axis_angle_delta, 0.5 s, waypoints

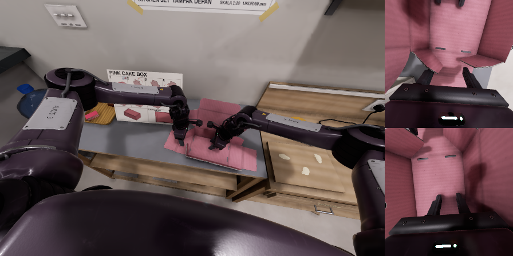R 483 -13 17, 2 36 -93, 100 -5 0, 36. L 474 141 43, 0 -6 -100, -100 1 0, 70. Base. Head 13 54. Camera 125 17 655, 57 13 -81, 22 -98 0

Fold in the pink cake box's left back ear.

right position: -0.2 0.0 -0.9; rotation: 0.08 0.93 0.37 0.2; gripper: 3.6
left position: -0.8 -5.5 0.0; rotation: 0.82 -0.34 -0.47 4.8; gripper: 7.4
base: 0.0 0.0 0.0
